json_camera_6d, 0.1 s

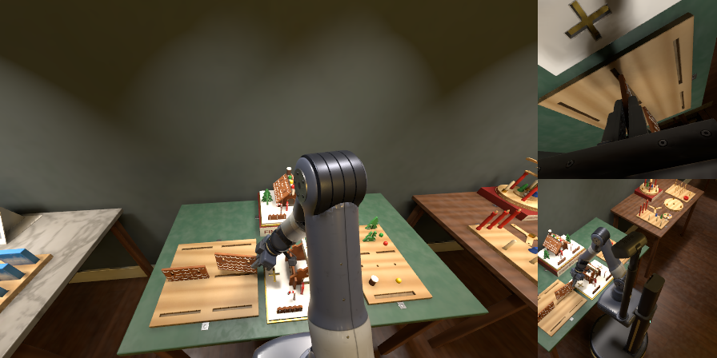R -54 329 695, -54 69 48, -10 51 -85, 7. Base. Camera 782, 0 -81 -59
{"arm": {"position": [-0.054, 0.329, 0.695], "rotation": [0.835, 0.508, 0.209, -0.099, 0.513, -0.853], "gripper": 0.007}, "base": [0.000, 0.000, 0.000]}

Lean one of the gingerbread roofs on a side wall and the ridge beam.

{"arm": {"position": [-0.038, 0.323, 0.678], "rotation": [0.786, 0.617, 0.032, -0.284, 0.406, -0.868], "gripper": 0.000}, "base": [0.000, 0.000, 0.000]}
